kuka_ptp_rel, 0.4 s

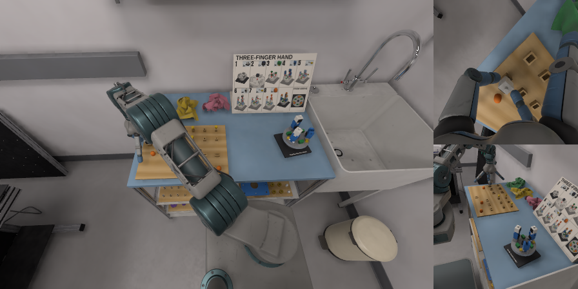R joints -66 25 51 67 0 62 131, 499 481 56, 0 0 -100, 0 -100 0, 36, tips 0 -28 157, 124 0 138, 0 28 157, -124 0 138. Torso joints 591. Base. Head -2 57. Camera 10 161 731, 55 -2 -83, -3 -100 0

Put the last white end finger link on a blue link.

PTP_REL {A1 -0.05, A2 0.01, A3 -0.02, A4 0.25, A5 0.05, A6 -0.25, A7 -0.01}
GRIP(36.8)
